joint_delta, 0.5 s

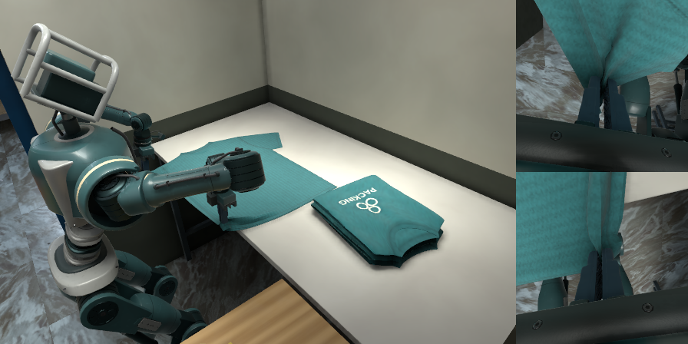R joints 104 39 -121 122 -89 65 -101, 349 -143 856, -6 1 -100, 0 -100 -1, 4. L joints 98 81 -112 139 89 -85 57, 250 291 883, -18 0 -98, -1 -100 0, 7. Torso joints 367. Base. Camera -66 -1036 1640, 46 71 -53, 81 -58 -9

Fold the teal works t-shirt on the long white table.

R508487520428615541402499 L591448513424632431475501 B500500500
